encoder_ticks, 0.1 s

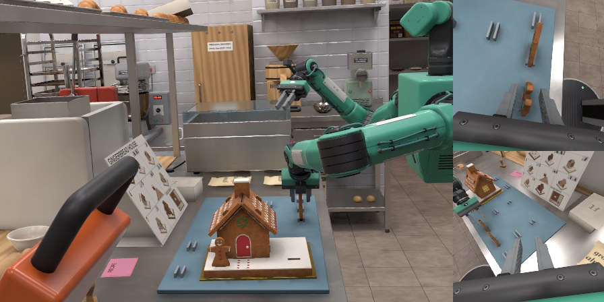R joints 32 63 3 116 -77 81 -19, 530 -352 327, 46 67 -58, 82 -57 0, 22. L joints 86 42 -101 120 -89 42 -17, 474 21 84, 0 -62 -79, -100 0 0, 36. Torso joints 684. Base. Camera 493 1798 582, 11 -98 -19, -99 -11 -5
2407,2768,2086,3364,1173,2974,1828,22,3031,2525,896,3409,1033,2530,1860,36,684,0,0,2048

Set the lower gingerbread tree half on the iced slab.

2407,2768,2086,3364,1173,2974,1828,22,3031,2526,896,3408,1035,2532,1858,0,684,0,0,2048
